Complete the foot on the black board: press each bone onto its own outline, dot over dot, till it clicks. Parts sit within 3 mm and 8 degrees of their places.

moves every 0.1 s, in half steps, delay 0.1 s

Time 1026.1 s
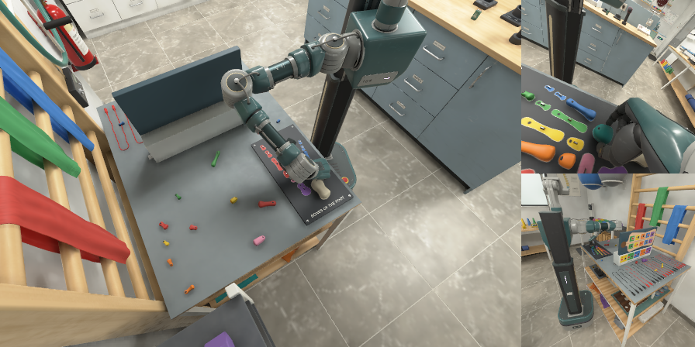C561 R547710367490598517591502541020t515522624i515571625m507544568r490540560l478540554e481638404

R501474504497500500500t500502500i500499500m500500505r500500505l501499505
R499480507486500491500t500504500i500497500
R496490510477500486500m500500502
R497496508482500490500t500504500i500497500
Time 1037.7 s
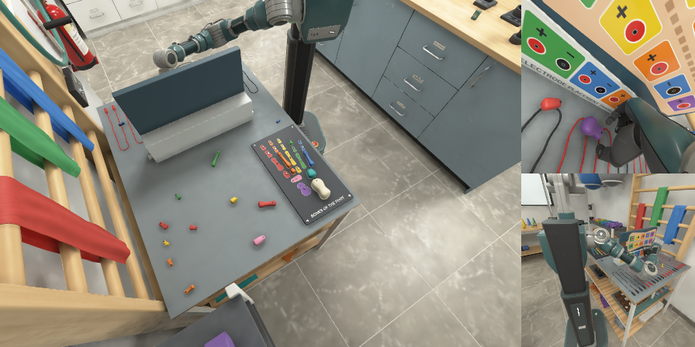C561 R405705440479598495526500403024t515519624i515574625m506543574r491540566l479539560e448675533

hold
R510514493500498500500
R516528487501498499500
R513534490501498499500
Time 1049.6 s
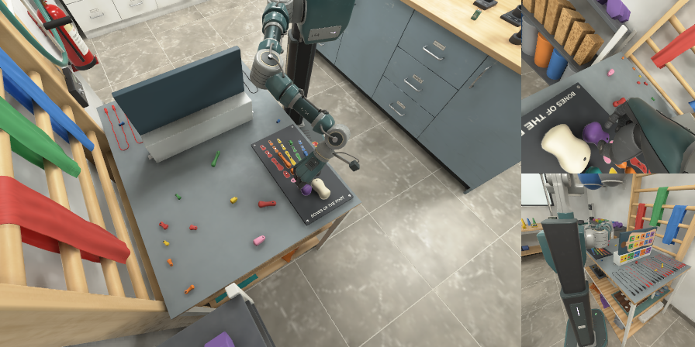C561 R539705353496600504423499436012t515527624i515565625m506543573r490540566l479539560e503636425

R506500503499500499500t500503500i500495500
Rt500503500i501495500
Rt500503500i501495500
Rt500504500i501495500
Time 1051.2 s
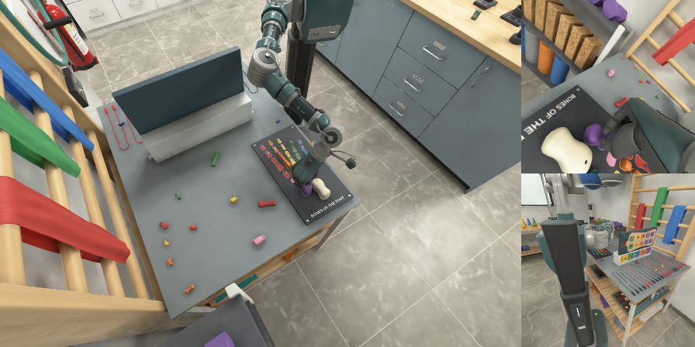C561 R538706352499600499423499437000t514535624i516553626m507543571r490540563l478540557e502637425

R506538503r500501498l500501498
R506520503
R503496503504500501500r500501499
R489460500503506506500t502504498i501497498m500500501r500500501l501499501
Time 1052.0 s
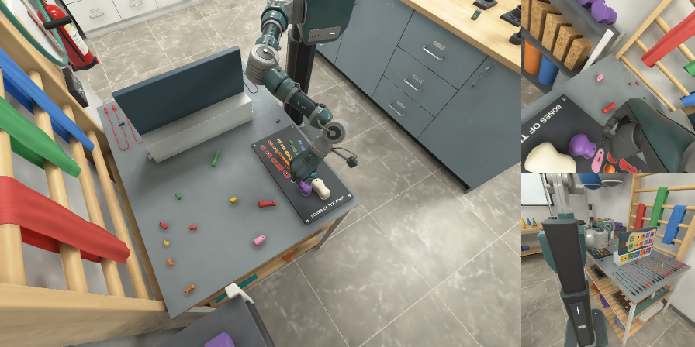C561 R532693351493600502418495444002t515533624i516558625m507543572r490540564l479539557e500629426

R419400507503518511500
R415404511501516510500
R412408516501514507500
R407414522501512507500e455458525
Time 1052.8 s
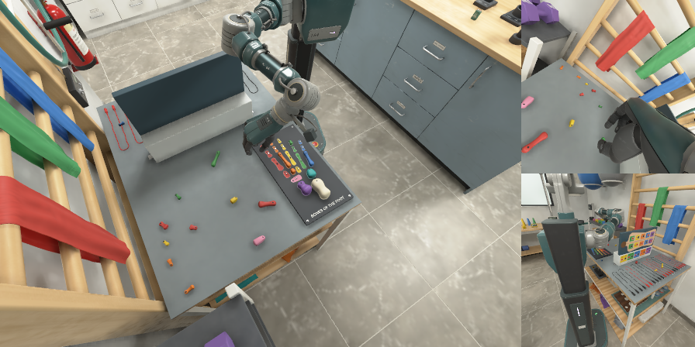C561 R493653357483598506408487462012t515527624i515566626m507543574r490540566l478539559e481611435

R394438538e442480543
R391442540499504501500e442482549
R389446542e445490549
R387452542499502501500e446500551
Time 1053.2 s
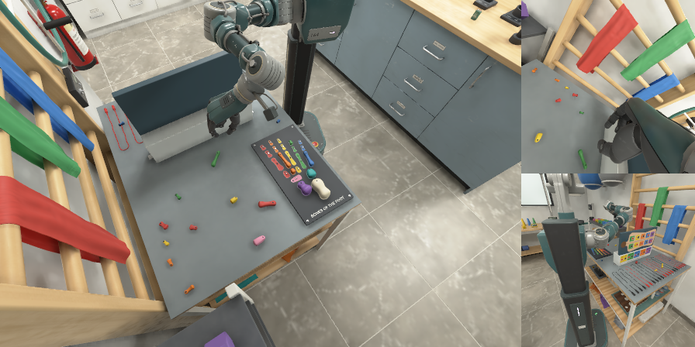C561 R469639364482598507407485466012t515527624i515566626m507543574r490540566l478539559e467607446

R385456543497502500500e449504551
R387460545497502500500e453506549
R385462546496502501500e457508548
R384466545494502500500
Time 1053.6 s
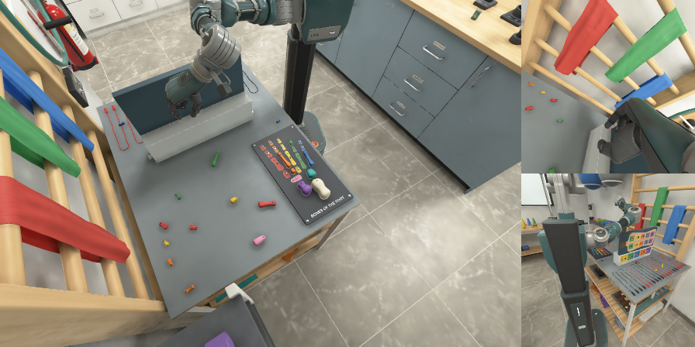C561 R443630372483598506407485467012t515527624i515566626m507543574r490540566l478539559e456607457

R381472545494504500500
R381476545494506500500
R381480547492506500500
R381488547490508501500e479510530
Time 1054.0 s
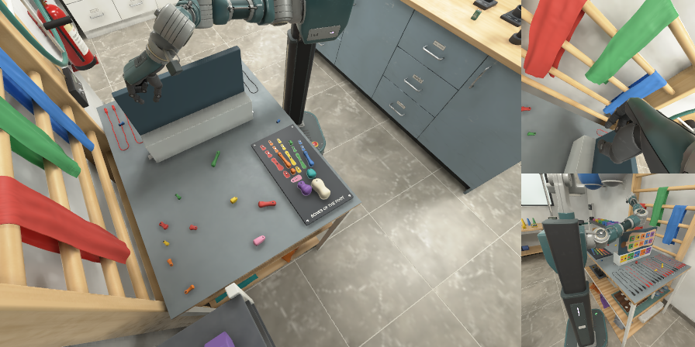C561 R414623382484599502405485471012t515527624i515566626m507543574r490540566l478539559e447611467

R379496549490512501500
R382504549489514500500
R384514550486518500500
R385528552483522500500
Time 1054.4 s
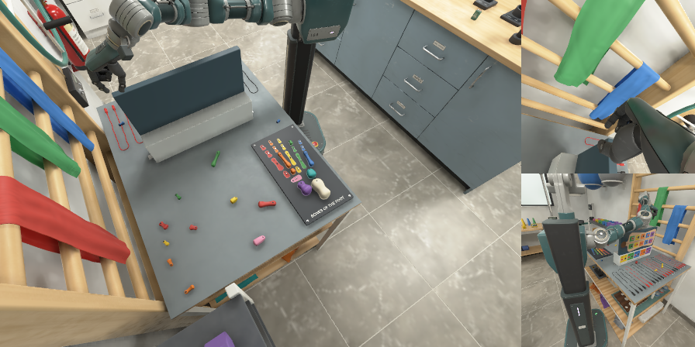C561 R391622390485599497404484479012t515527624i515566626m507543574r490540566l478539559e445612471

R389538553483526500500
R396552555482530501500
R405562557480534503500
R413574560479540501500
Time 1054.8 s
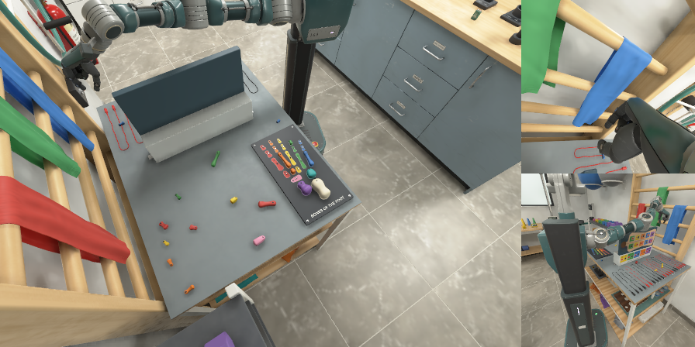C561 R366631400484598487401484499012t515527624i515566626m507543574r490540566l478539559e443616473

R425584560477542503500
R436592560479544504500
R446598562479544504500
R459604561477544506500
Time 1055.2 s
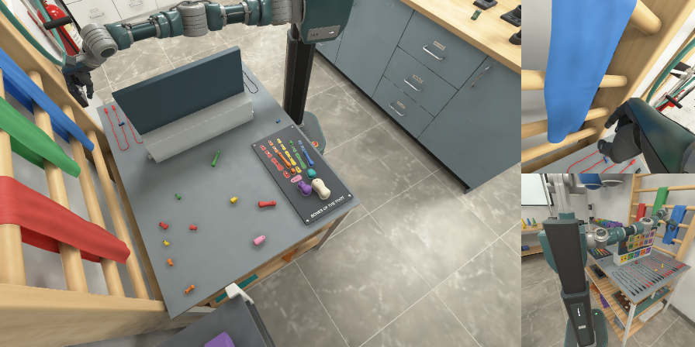C561 R347649412478595478406485531012t515527624i515566626m507543574r490540566l478539559e441623474

R468608562477542506500
R480610562479538507500
R490612561479536507500
R500614559480532506500
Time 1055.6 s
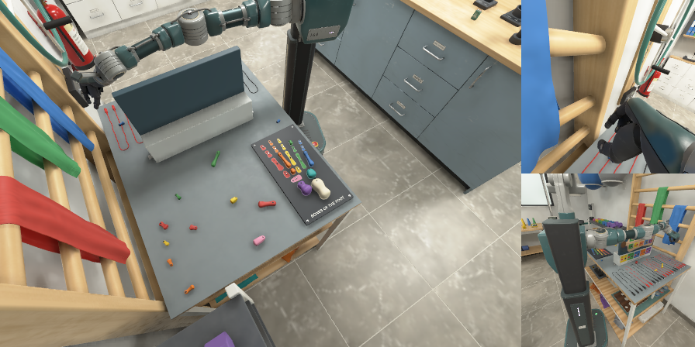C561 R338673424465589472421489560012t515527624i515566626m507543574r490540566l478539559e438632479

R507612555482528504500
R514602551484522504500
R518588544487518504500
R518568535490512501500
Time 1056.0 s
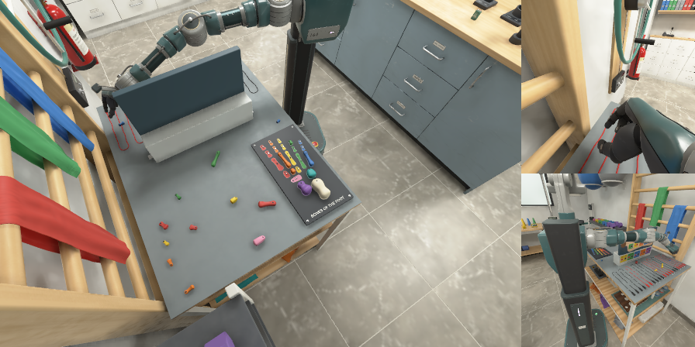C561 R337697435455583468436495576012t515527624i515566626m507543574r490540566l478539559e436637485

R515548524493508501500
R511524514
hold
hold
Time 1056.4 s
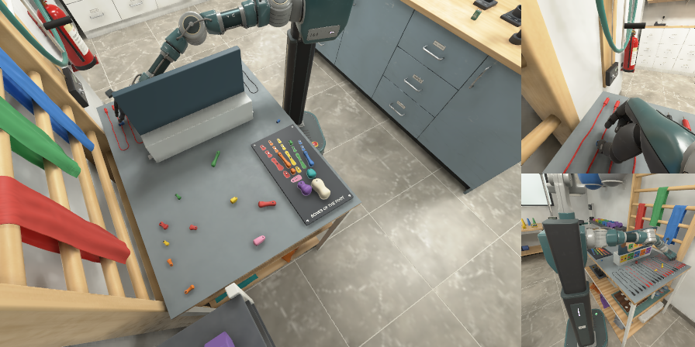C561 R339709440451581466441498581012t515527624i515566626m507543574r490540566l478539559e436638486

R506496503
hold
hold
R508496503
hold
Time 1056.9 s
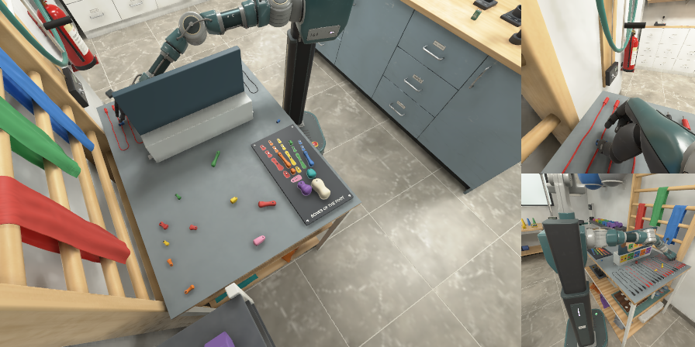C561 R339709440452581466441498581012t515527624i515566626m507543574r490540566l478539559e436638486

hold
R506496503
hold
hold
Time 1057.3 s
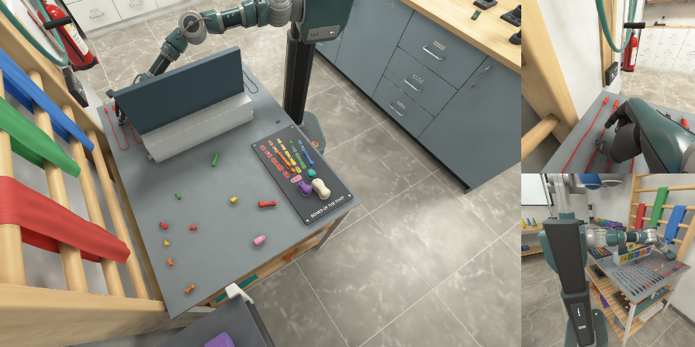C561 R340709440452581466441498581012t515527624i515566626m507543574r490540566l478539559e436638487

R513488499500498500500
R520482494500494500500
R521492496500492500500
R520508497
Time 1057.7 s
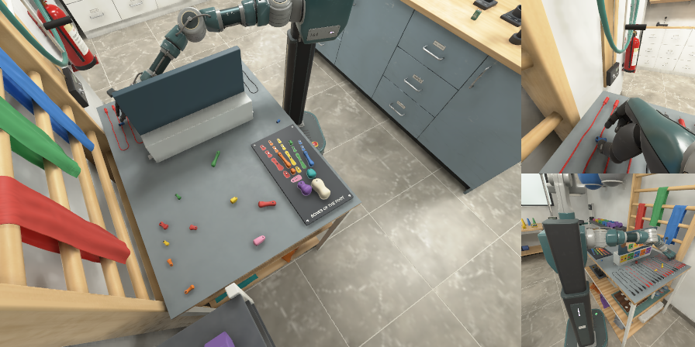C561 R343707439453581465438498578012t515527624i515566626m507543574r490540566l478539559e435636491

R513510499
R506502500499498499500
hold
hold
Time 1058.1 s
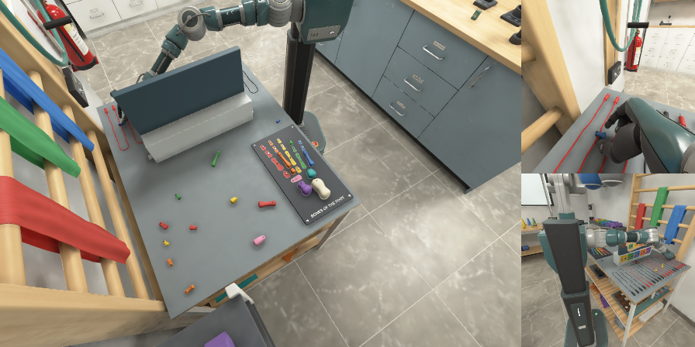C561 R344709438454581464437499578012t515527624i515566626m507543574r490540566l478539559e435636491

R494510503501502501500
R486520503500504503500
R490522501
R499518501
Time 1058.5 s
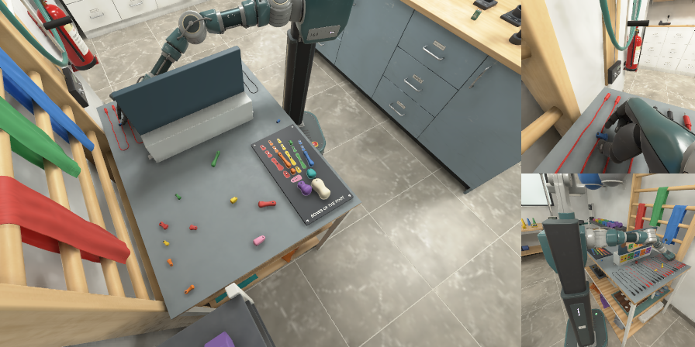C561 R341712438453580464438498579012t515527624i515566626m507543574r490540566l478539559e436638486

R504512504
R506506503t500503500i500496500
R506502503t500506500i500494500
R506502503i501494500
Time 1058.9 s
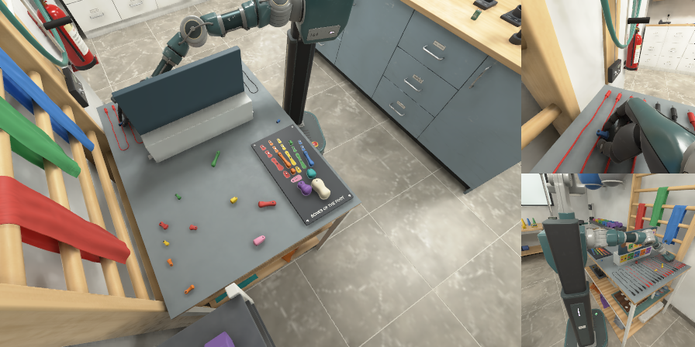C561 R341715438452580464438498579010t515529624i515564626m507543574r490540566l478539559e437640484

Rt500505500i501494500
Rt499505500i501494500
Rt499505500i501494500
Rt499504499i501496499
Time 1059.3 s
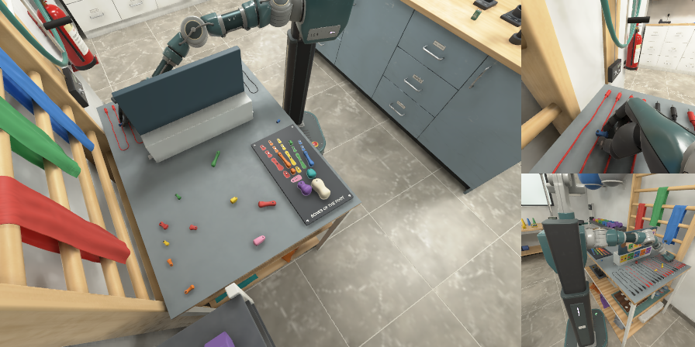C561 R341715438453580464438499579003t516532625i516558626m507543574r490540566l478539559e437640484

Rt499507497i501494497m500500497r500501498l500500498
Rr500500497l501500497
R503496503t499510498i501492498m500500497r500500497
R504476501m500500497r500500497l501501498
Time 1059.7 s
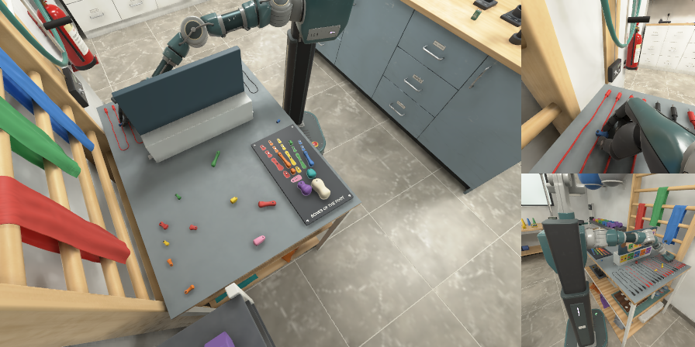C561 R341715438453580464438499579002t517533624i516557625m507544571r490540563l479539557e437640484

R503452494500498500500t500508498m500500497r500500497l500500498
R502426479497496497500i501492498m500500497r500501498l500501498
R500410460496494496500t501506498
R503398446494490494500
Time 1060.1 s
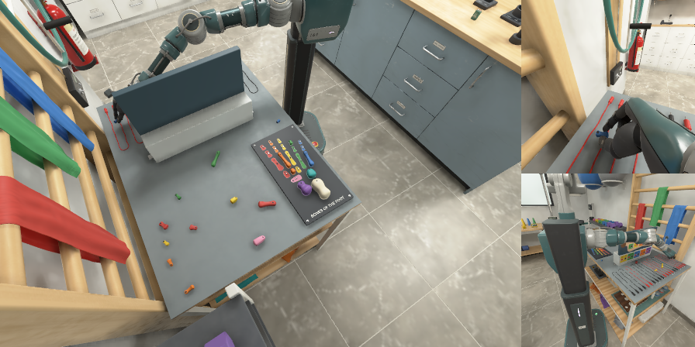C561 R340703434454581463437500577002t515534625i516557627m507544568r490541561l479540555e436637487

R505390439494486494500
R506384438494484494500
R510384436494482494500
R519386436494480494500t502508498i501492497
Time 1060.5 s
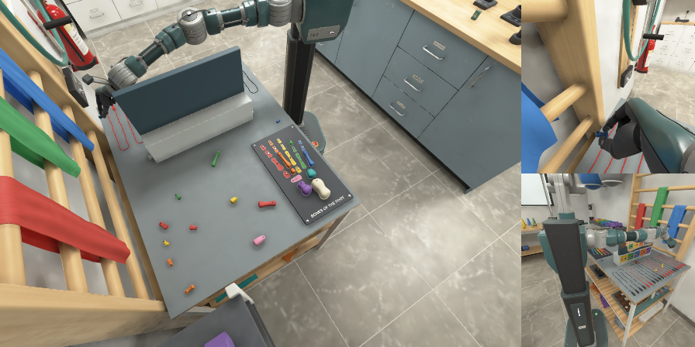C561 R341680420463582455429506571002t515533625i516557627m507544567r490541560l479541555e436635485

R526386435493476493500i501491497r500501499
R536388437494472491500l500500499
R546392438496466493500m500501499
R557396438497462494500e523450466
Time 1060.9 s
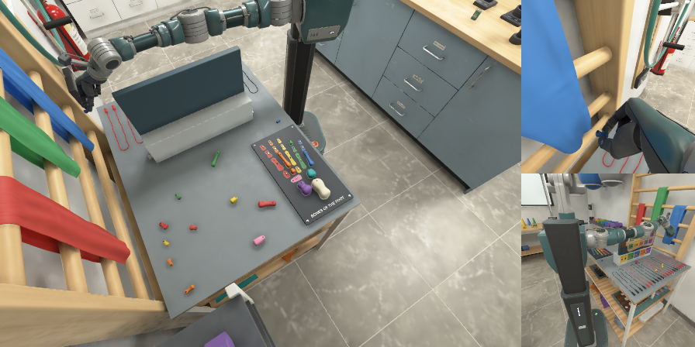C561 R347656406478582447418514556002t516533625i516557626m507544567r490542560l479541554e440629475

R568402441497458494500
R582408450497454494500i501492498
R595420457499450493500t501507499i501493498m500499501
R605432464500448494500l500500501
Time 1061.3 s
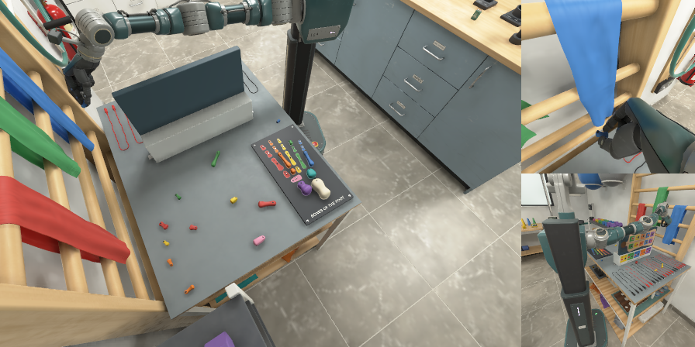C561 R363636393500582442405519527002t516533625i516557627m507544566r490542559l479540554e442620472

R613442467501448496500r499499501
R619450475503452497500t500508498i501492498
R623454480501454499500i501492497
R625456487501456499500t500509497i501491497r500501499l501500499
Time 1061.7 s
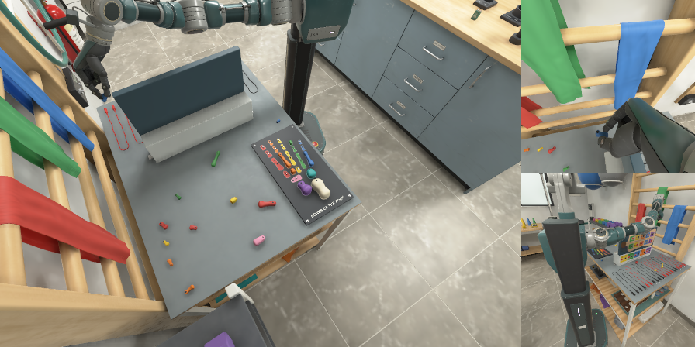C561 R388624387522583448403521491002t516533625i516557627m507544567r490541560l478540555e440621476

R627458489500460500500m500501499
R629458491500464500500e499496507
R629460494501470501500
R629460497500474503500
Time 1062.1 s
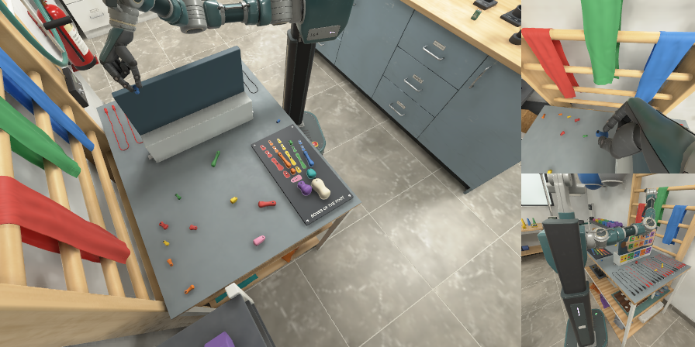C561 R416615385535583457409520464002t516533625i516557626m507544567r490542559l479540554e439622478

R630462495497478503500
R630462495497480503500
R632464497497484503500
R632464497496488504500e513476482
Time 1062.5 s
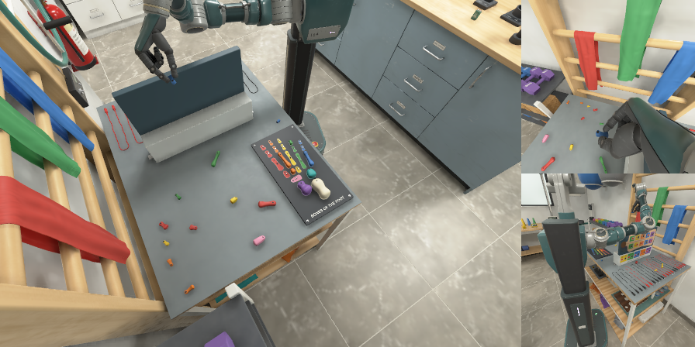C561 R443607384539584462415517450002t516533625i516557626m507545567r490542559l479540554e440620476

R632466497496490504500
R632468497496492504500t501508498i501492498
R633472495496494504500t501507498i501493498
R633474492496496504500m500499501l500500501
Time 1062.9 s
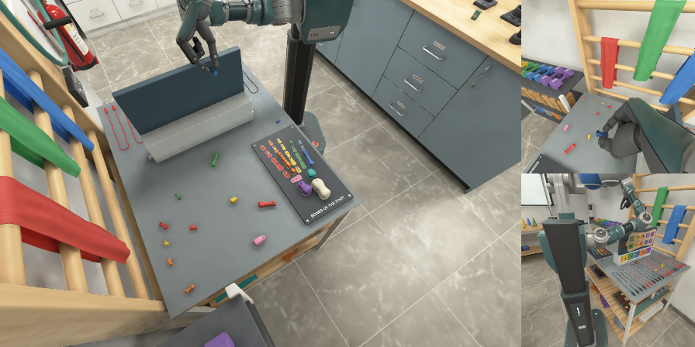C561 R472600383538584461418512444002t516533625i516557627m507545567r490542559l479540554e444614471

R633476490496498504500r500500501
R633480487494500506500e548458452
R633484487493502504500e554456452
R633490484494502503500e563460449
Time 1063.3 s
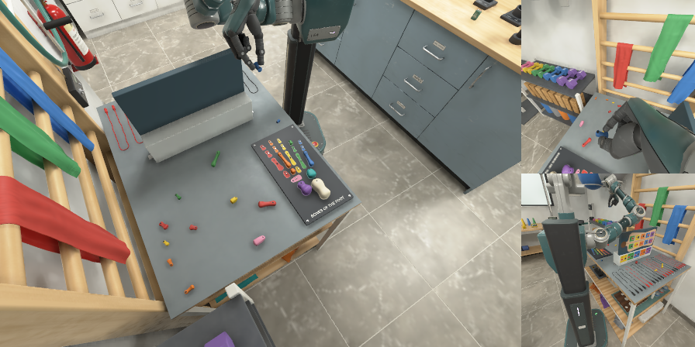C561 R500596380535584458418506444002t516533625i516557626m507544567r490542560l478540555e454606460

R633500481496502504500
R632512477496504504500
R627526475493504504500
R620546477494504503500e574492452
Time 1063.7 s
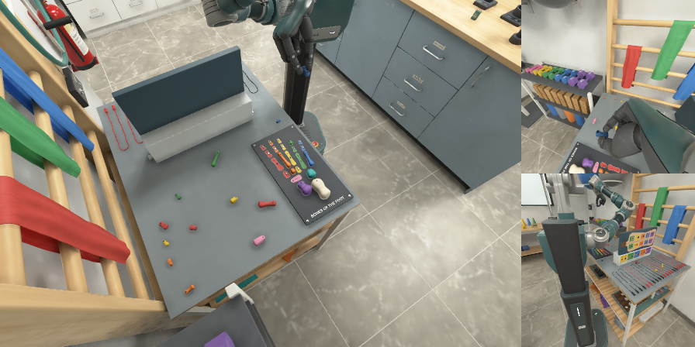C561 R528597375531583454416502446002t516533625i516557626m507544567r490542560l478540555e470598448

R612562477494504503500e570500457
R599580475496504501500e562516458
R586596477496504501500e555530459
R572608479e547540462
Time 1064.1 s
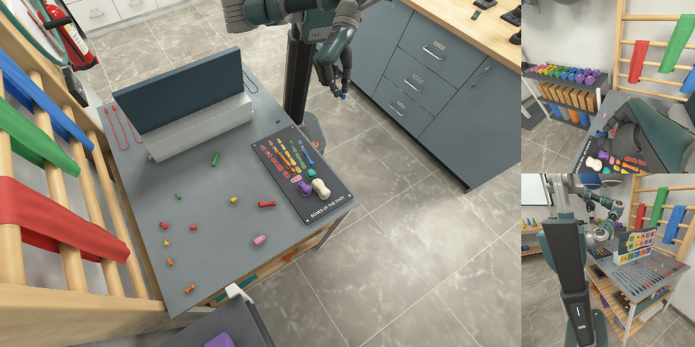C561 R551612369528582450414498448002t516533625i516557626m507544567r490542560l478540555e486598438

R558614482497502500500e533548468
R545620483e527554470
R537624486497500500500e523556475
R530628487e517564477
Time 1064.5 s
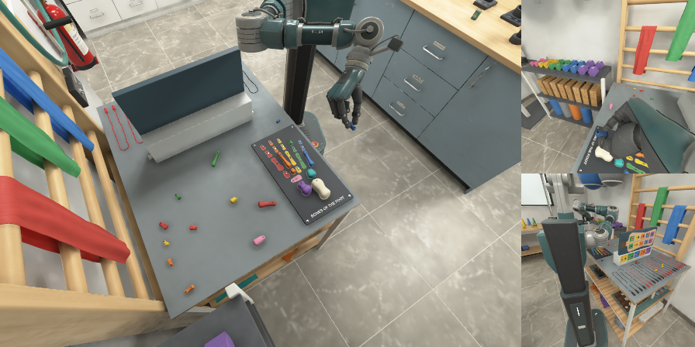C561 R564641364527581448414497450002t516533625i516557626m507544567r490542560l478540555e495611430

R523628489499500499500e517564480
R514630489e513564485
R510630490499500499500e509564489
R506630492e509566492
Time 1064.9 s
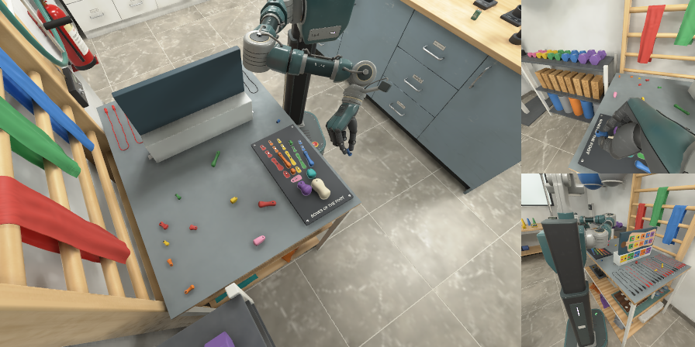C561 R567666362528581448414497450002t516533625i516557626m507544567r490542560l478540555e498621427

R503628492499498499500e510568493
R500620494
R499608496500500497500e508560500
R497594497e507546501
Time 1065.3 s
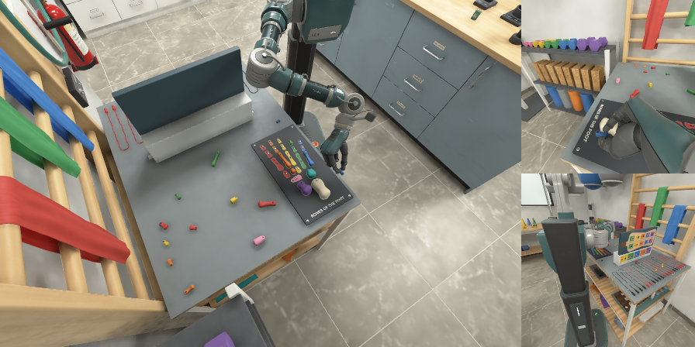C561 R568693360529580448414498449002t516533625i516557626m507544568r490542560l478540555e500635426

R497576497499498499500
R497542500
R500512503
hold
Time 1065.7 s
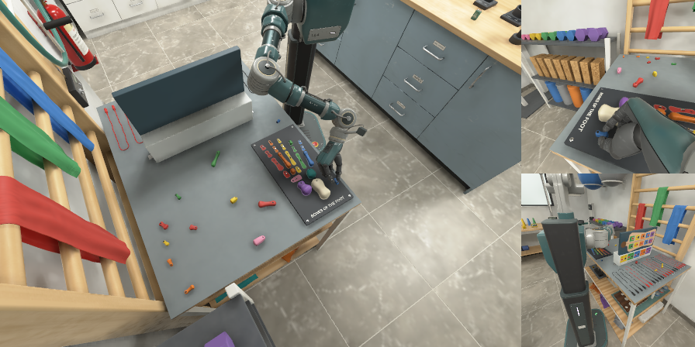C561 R567707359531579447415499448002t516533625i516557626m507544568r490542560l478540555e501644426

hold
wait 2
R499500501
R497500500
hold
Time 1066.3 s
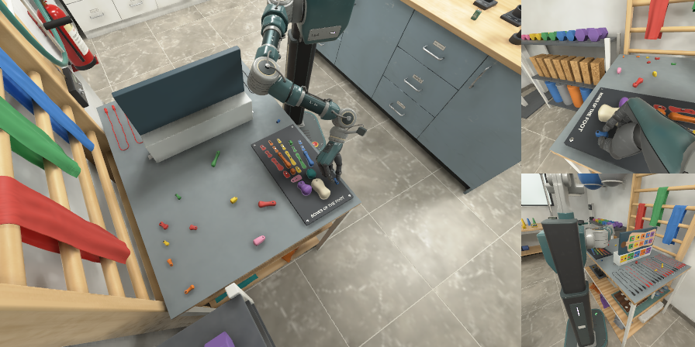C561 R567707359531579447415499448002t516533625i516557626m507544568r490542560l478540555e501644426

hold
hold
R503512503500504503500e511518500
R503524503501506504500e514536503
